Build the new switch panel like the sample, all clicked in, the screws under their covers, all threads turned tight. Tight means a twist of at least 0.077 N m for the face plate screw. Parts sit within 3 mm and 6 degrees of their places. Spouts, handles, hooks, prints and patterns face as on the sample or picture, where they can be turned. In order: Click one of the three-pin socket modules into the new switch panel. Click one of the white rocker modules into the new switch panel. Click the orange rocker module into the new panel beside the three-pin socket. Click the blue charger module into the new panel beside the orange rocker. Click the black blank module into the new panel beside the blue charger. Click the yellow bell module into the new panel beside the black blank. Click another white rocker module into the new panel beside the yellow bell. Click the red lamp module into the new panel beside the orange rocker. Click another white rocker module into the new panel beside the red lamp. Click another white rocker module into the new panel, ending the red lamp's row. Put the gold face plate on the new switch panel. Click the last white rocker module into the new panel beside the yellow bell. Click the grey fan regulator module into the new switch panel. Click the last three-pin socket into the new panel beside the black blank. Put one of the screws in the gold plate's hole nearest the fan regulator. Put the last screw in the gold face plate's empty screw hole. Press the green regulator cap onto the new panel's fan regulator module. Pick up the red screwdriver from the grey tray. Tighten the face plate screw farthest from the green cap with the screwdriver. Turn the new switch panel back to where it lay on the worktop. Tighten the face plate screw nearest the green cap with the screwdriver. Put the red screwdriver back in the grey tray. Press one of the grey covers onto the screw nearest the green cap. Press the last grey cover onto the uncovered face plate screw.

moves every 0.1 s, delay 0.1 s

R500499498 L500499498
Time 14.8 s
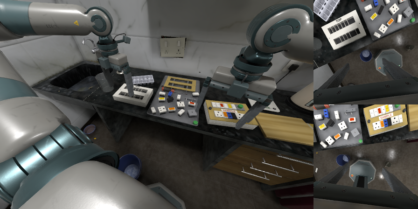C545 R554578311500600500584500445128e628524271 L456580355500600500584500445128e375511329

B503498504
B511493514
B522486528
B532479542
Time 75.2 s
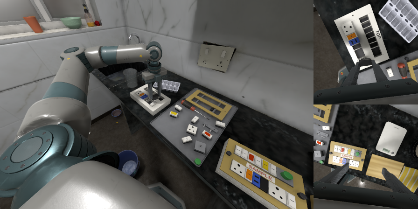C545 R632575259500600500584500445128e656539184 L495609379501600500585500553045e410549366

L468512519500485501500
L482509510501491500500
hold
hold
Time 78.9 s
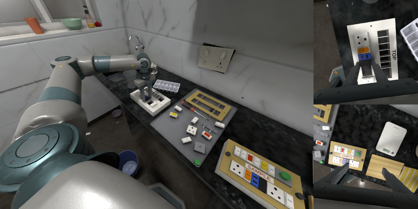C545 R632577259500600500584500445128e657539184 L482625387500600500572500569045e401556362

hold
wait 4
L500497499
L503485497500504500500
L509474493500511500500
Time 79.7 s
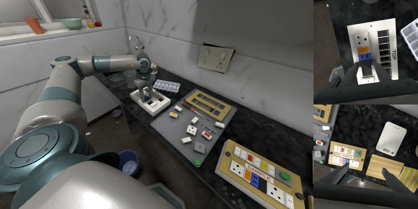C545 R632577259500600500584500445128e657539183 L482625387500600500572500569057e401556362

L525474482500523500500
L541482471500534500500e534492517
L553492462500541500500e546495520
L558497459500543500500e553497521
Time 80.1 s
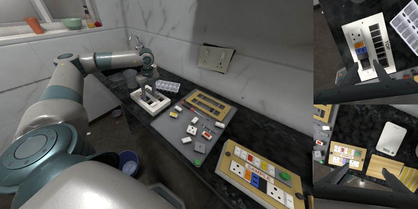C545 R632577259500600500584500445128e657539183 L489618382500600500585500552057e406554364

L559499458500544500500e557500520
L559500458500544500500e560499517
L558502458499544500500
L556507460499543500500
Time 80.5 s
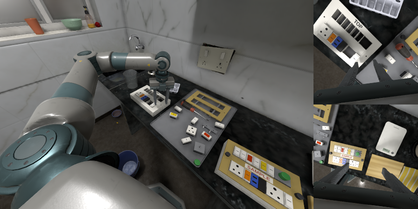C545 R632578259500600500584500445128e656539183 L508617369499600500600500505057e424553371

L544515468499536499500
L530523478500527499500
L515521488500515499500
L506514494
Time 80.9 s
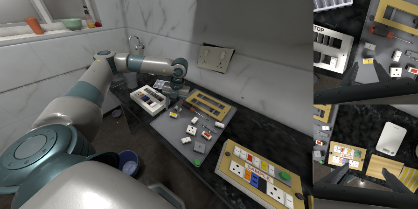C545 R632577259500600500584500445128e656539183 L524621358499600500592501462057e441555374

L501506498
hold
L499500500
hold
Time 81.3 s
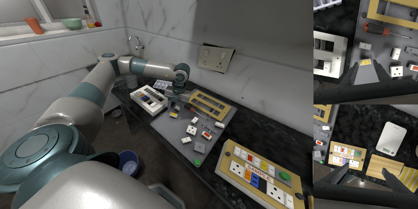C545 R632577259500600500584500445128e656539183 L526625356500600500590500456057e443557374

hold
hold
hold
L498499500
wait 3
L498505501
L498510503
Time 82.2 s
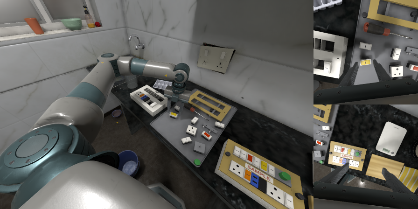C545 R632577259500600500584500445128e656539183 L526625357500600500590500456057e443557374

L498514503
L499513501
L499509500
hold
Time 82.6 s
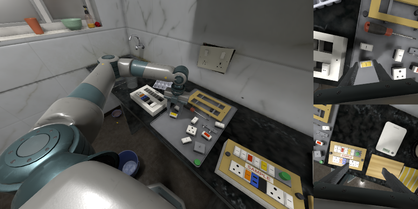C545 R632577259500600500584500445128e656539183 L526629357500600500590500457057e442559374

hold
L499499499500500500460
L499499499500500500460
L499499499500500500460
